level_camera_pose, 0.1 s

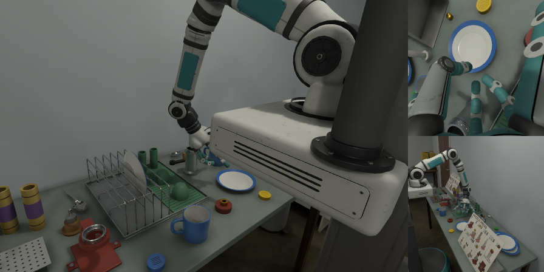R 69 431 858, 57 82 8, -81 57 -11, 25, tips 0 -24 146, 112 -37 129, 11 15 146, -11 15 146, -112 -36 130. Base. Camera 552, 2 37 93, 100 -6 0
R517608465557582508419557489025t500500500i500500500m500500500r500500500l500500500 B500500500

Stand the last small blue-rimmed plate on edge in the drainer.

R518610465557582508419557489020t500506498i498501502m497496498r503497498l501500500
